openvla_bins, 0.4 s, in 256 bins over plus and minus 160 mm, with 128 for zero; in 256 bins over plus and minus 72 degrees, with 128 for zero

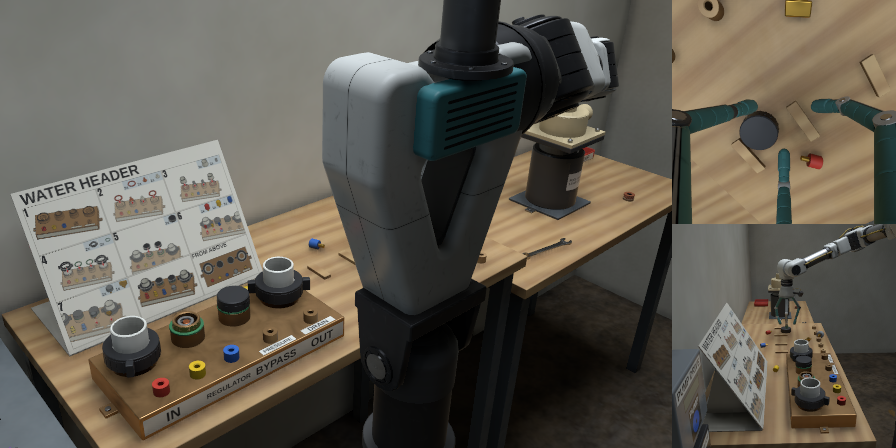R 156 -3 1560, -1 89 46, -91 -20 36, 71, tips 0 -41 200, 36 21 199, -36 21 200. Base. Camera 787, 1 -88 -47

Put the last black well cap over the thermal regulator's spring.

146 126 147 128 123 126 103 128 128 128 128 128 128 128 128 128 128 128 128
